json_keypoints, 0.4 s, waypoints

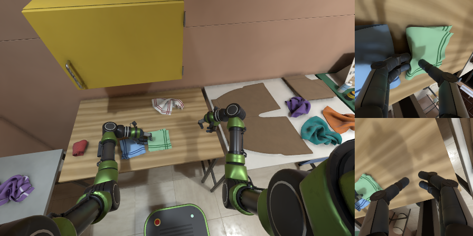R 548 -246 884, 13 16 -98, -41 -89 -20, 19, tips 0 -18 145, 12 17 146, -12 18 147. L 559 101 809, 0 -50 -87, 1 -87 50, 17, tips 0 18 146, 12 -16 147, -12 -16 147. Base. Head -9 54. Camera 106 -11 1654, 57 -9 -82, -15 -99 0
{"right": {"points": [532.6, -265.0, 1002.0, 556.1, -229.1, 888.3, 540.4, -263.5, 880.7], "thumb": [0.0, -18.1, 145.3], "index": [11.5, 17.5, 146.2], "middle": [-11.5, 17.6, 146.6]}, "left": {"points": [558.7, 161.2, 913.5, 559.3, 85.5, 818.6, 558.9, 117.3, 800.3], "thumb": [0.0, 17.7, 145.5], "index": [11.5, -16.3, 146.7], "middle": [-11.5, -16.0, 146.6]}, "base": [0.0, 0.0, 0.000], "head": [-0.152, 0.951]}

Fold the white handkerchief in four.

{"right": {"points": [532.6, -265.0, 1001.9, 556.2, -229.0, 888.3, 540.4, -263.5, 880.6], "thumb": [0.0, -18.5, 146.0], "index": [11.5, 17.1, 146.1], "middle": [-11.5, 17.9, 146.6]}, "left": {"points": [559.5, 174.0, 930.1, 561.2, 96.8, 835.3, 559.8, 137.7, 813.4], "thumb": [0.0, 21.7, 145.5], "index": [11.5, -21.3, 146.7], "middle": [-11.5, -21.1, 146.7]}, "base": [0.0, -0.1, 0.000], "head": [-0.152, 0.949]}
